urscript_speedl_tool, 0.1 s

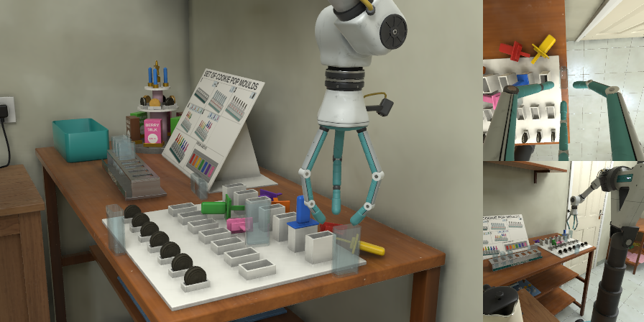R 156 309 874, -1 100 0, -10 -1 -99, 46, tips 0 -30 200, 25 15 200, -25 15 199. Base. Camera 419, 0 25 97, 100 0 0

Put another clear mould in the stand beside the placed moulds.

speedl(in_tool([-0.001, 0.008, 0.075, 0.00, 0.00, 0.00]), a=5)
rq_move(193)
set_thumb([0.000, 0.040, 0.000])
set_index([-0.030, -0.021, 0.001])
set_middle([0.023, -0.010, 0.001])
set_base([0.000, 0.000, 0.00])
